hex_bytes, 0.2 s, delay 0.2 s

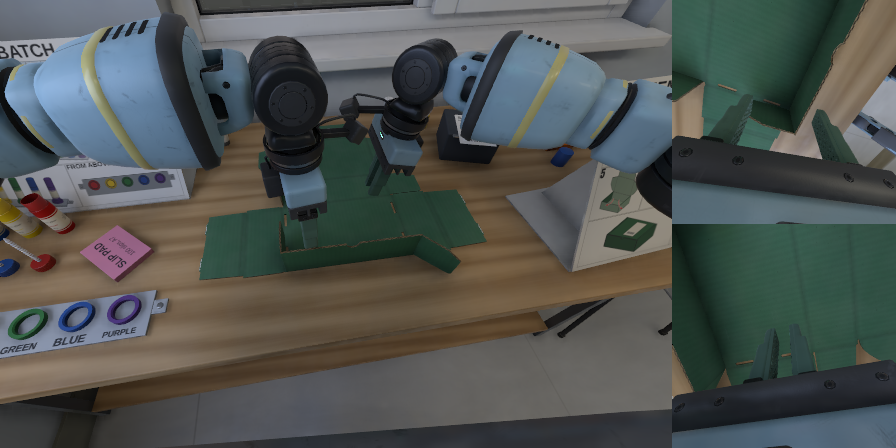R 71 371 385, -23 97 -3, -16 -1 99, 14. L -49 340 274, 0 100 0, 28 0 -96, 70. Base. Camera 1204, 0 79 62, 100 0 0

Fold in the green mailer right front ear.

77967A78C7E17887EEDE58B074E8777F97FB4085D4800800800
